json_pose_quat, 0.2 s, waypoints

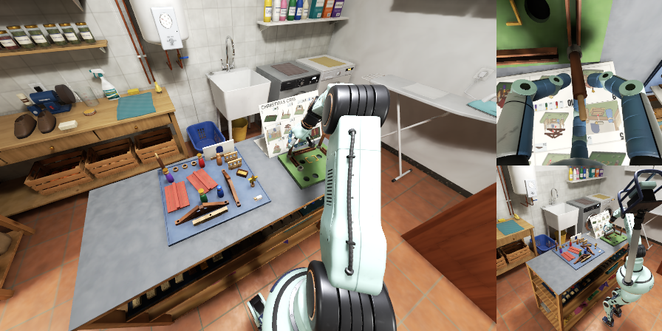R 531 -368 117, 31 8 -95, 56 79 25, 25, tips 0 -21 146, 18 10 146, -17 10 145. Base. Camera 41 171 684, 60 -33 -73, -48 -87 0
{"arm": {"position": [0.531, -0.368, 0.117], "rotation": [0.137, 0.312, 0.936, 0.087], "gripper": 0.025, "thumb": [0.000, -0.021, 0.146], "index": [0.018, 0.010, 0.146], "middle": [-0.017, 0.010, 0.145]}, "base": [0.000, 0.000, 0.000]}

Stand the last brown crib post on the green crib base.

{"arm": {"position": [0.531, -0.368, 0.128], "gripper": 0.028, "thumb": [0.000, -0.022, 0.146], "index": [0.019, 0.011, 0.146], "middle": [-0.019, 0.011, 0.146]}}
